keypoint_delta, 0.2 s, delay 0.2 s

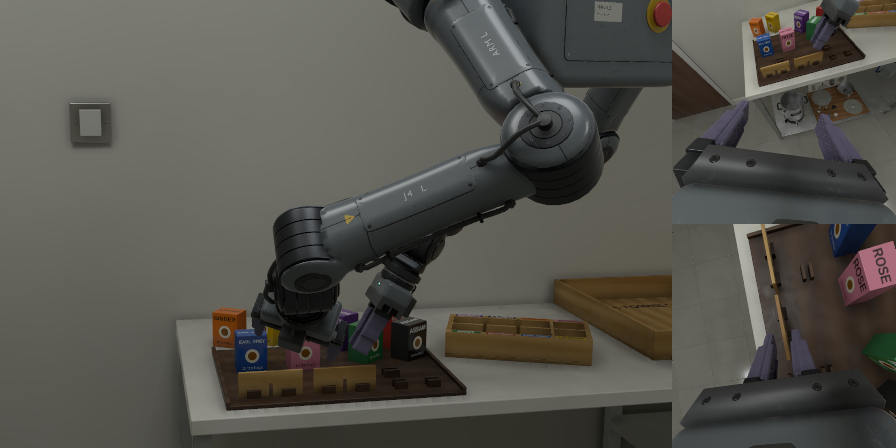R 47 476 1582, -49 87 -9, -17 0 98, 23. L -50 369 1257, -8 56 83, 95 30 -11, 94. Base. Camera 568, 0 17 99, 100 -1 0

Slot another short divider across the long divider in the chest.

R500507501501500496499500495 L500500500 B500500500
